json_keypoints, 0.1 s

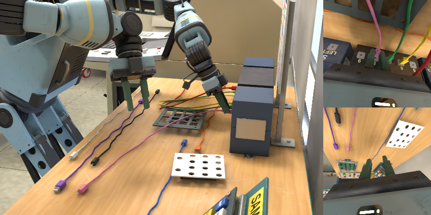R 443 -414 176, 29 -41 -87, 82 57 1, 31. L 628 -17 51, 49 0 -87, 1 100 0, 15. Base. Camera 756 -1400 528, -23 92 -33, 97 25 0
{"right": {"points": [408.3, -365.3, 280.4, 422.0, -428.8, 176.2, 464.4, -399.6, 176.7]}, "left": {"points": [569.1, -16.8, 155.3, 628.3, 0.0, 50.9, 628.1, -34.5, 50.9]}, "base": [0.0, 0.0, 0.000]}

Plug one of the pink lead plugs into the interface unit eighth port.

{"right": {"points": [408.5, -365.2, 280.2, 422.1, -428.6, 176.0, 464.5, -399.4, 176.6]}, "left": {"points": [573.9, -16.8, 154.7, 633.8, -7.3, 50.7, 633.6, -27.3, 50.7]}, "base": [0.1, 0.0, 0.000]}
